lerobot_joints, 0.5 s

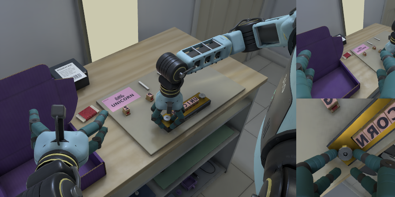R joints 40 45 -66 115 -126 91 38, 382 -155 51, 0 -1 -100, -91 -41 0, 24, tips 19 -21 130, 19 20 130, -19 16 129, -19 -16 129. L joints -1 49 8 131 -91 55 -125, 466 165 319, 54 -77 -34, -83 -54 -12, 112, tips 19 66 131, 19 -66 131, -19 -66 131, -19 66 131. Torso joints 707. Base. Camera 172 415 720, 32 -65 -68, -89 -45 1
{"right_j1.pos": 40.4, "right_j2.pos": 45.2, "right_j3.pos": -65.9, "right_j4.pos": 115.1, "right_j5.pos": -126.0, "right_j6.pos": 91.3, "right_j7.pos": 38.0, "right_grip.pos": 22, "right_thumb_x.pos": 18.6, "right_thumb_y.pos": -20.8, "right_thumb_z.pos": 129.9, "right_index_x.pos": 18.6, "right_index_y.pos": 19.7, "right_index_z.pos": 129.7, "right_middle_x.pos": -18.6, "right_middle_y.pos": 15.9, "right_middle_z.pos": 129.3, "right_ring_x.pos": -18.6, "right_ring_y.pos": -16.0, "right_ring_z.pos": 129.3, "left_j1.pos": -1.2, "left_j2.pos": 49.0, "left_j3.pos": 7.8, "left_j4.pos": 130.8, "left_j5.pos": -91.0, "left_j6.pos": 55.0, "left_j7.pos": -124.7, "left_grip.pos": 100, "left_thumb_x.pos": 18.6, "left_thumb_y.pos": 66.1, "left_thumb_z.pos": 131.0, "left_index_x.pos": 18.6, "left_index_y.pos": -66.1, "left_index_z.pos": 131.0, "left_middle_x.pos": -18.6, "left_middle_y.pos": -66.1, "left_middle_z.pos": 131.0, "left_ring_x.pos": -18.6, "left_ring_y.pos": 66.2, "left_ring_z.pos": 131.0, "t1.pos": 707.2, "forward.pos": 0.0, "left.pos": 0.0, "turn_left.pos": 0.0}

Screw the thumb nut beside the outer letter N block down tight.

{"right_j1.pos": 40.3, "right_j2.pos": 45.3, "right_j3.pos": -65.8, "right_j4.pos": 115.2, "right_j5.pos": -126.0, "right_j6.pos": 91.3, "right_j7.pos": 38.1, "right_grip.pos": 23, "right_thumb_x.pos": 18.6, "right_thumb_y.pos": -20.1, "right_thumb_z.pos": 130.8, "right_index_x.pos": 18.6, "right_index_y.pos": 23.2, "right_index_z.pos": 131.0, "right_middle_x.pos": -18.6, "right_middle_y.pos": 12.1, "right_middle_z.pos": 131.3, "right_ring_x.pos": -18.6, "right_ring_y.pos": -13.1, "right_ring_z.pos": 131.2, "left_j1.pos": -1.3, "left_j2.pos": 49.0, "left_j3.pos": 7.9, "left_j4.pos": 130.9, "left_j5.pos": -91.1, "left_j6.pos": 55.0, "left_j7.pos": -124.6, "left_grip.pos": 100, "left_thumb_x.pos": 18.6, "left_thumb_y.pos": 66.1, "left_thumb_z.pos": 131.0, "left_index_x.pos": 18.6, "left_index_y.pos": -66.2, "left_index_z.pos": 131.0, "left_middle_x.pos": -18.6, "left_middle_y.pos": -66.2, "left_middle_z.pos": 131.0, "left_ring_x.pos": -18.6, "left_ring_y.pos": 66.2, "left_ring_z.pos": 131.0, "t1.pos": 707.2, "forward.pos": -0.2, "left.pos": -0.2, "turn_left.pos": 0.0}
